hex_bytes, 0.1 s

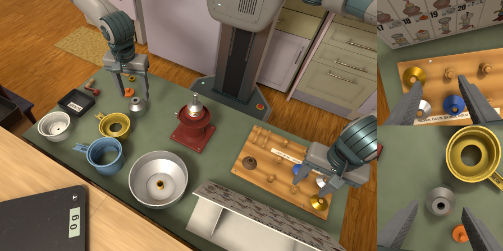R -183 624 576, 0 100 0, -99 0 17, 76. L 355 648 252, 0 100 1, -87 -1 49, 63. Base. Camera 716, 1 82 58, 100 -2 0

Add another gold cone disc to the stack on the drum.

8017FC7FF80080080067080F77087880080080082D800800800
